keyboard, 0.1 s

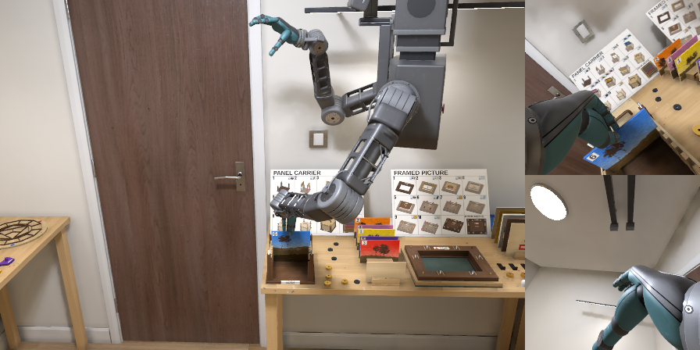R 0 113 1650, -77 34 -54, -47 -88 11, 96, tips 15 -12 123, 21 106 124, 4 106 125, -13 107 122. L 87 831 1613, 0 99 16, -17 16 -97, 1, tips 15 -39 125, 21 -55 126, 4 -55 125, -13 -52 122. Base. Camera 992, -1 35 94, 100 3 0

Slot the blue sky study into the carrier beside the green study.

L> f7 s1 i4 x1
